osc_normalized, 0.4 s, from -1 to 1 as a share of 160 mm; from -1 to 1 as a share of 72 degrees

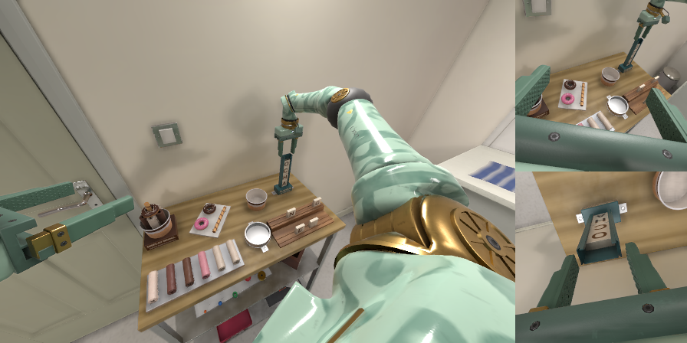R 473 -633 230, -1 -1 -100, 35 94 -1, 54. L 396 -23 440, 43 -84 -34, -89 -46 3, 110. Base. Camera 103 -63 616, 56 -58 -59, -72 -69 0

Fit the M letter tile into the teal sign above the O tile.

[-0.043, 0.011, 0.066, 0.000, 0.000, 0.017, 0.01, 0.000, 0.000, 0.000, 0.000, 0.000, 0.000, -1.00, 0.000, 0.000, 0.000]
